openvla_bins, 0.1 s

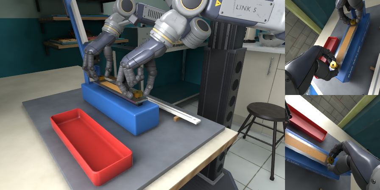R -140 -67 616, 2 93 38, -80 24 -55, 25, tips 15 26 124, 24 67 125, 6 67 126, -10 43 56, -22 42 50. L -11 -8 476, 3 93 38, 100 -4 3, 26, tips 15 -26 124, 24 -66 125, 6 -66 125, -10 -43 56, -22 -41 51. Base. Camera 286, -1 -93 -38

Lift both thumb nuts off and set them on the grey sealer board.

127 129 128 128 162 142 74 128 128 128 128 128 128 128 129 128 128 128 128 128 128 129 129 128 128 129 161 142 76 128 128 128 128 127 128 128 127 128 128 129 130 128 128 129 128 128 128
